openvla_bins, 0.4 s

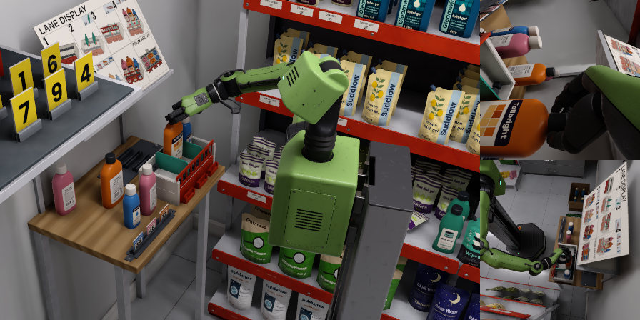R -212 -136 1951, -74 33 59, -52 29 -81, 26, tips 15 25 124, 24 65 125, 6 67 125, -10 43 56. Base. Camera 2125, 7 -81 -58

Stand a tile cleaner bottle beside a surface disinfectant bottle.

128 134 130 129 128 129 30 128 128 128 128 128 128 128 128 128 128 128 128 128 128 128
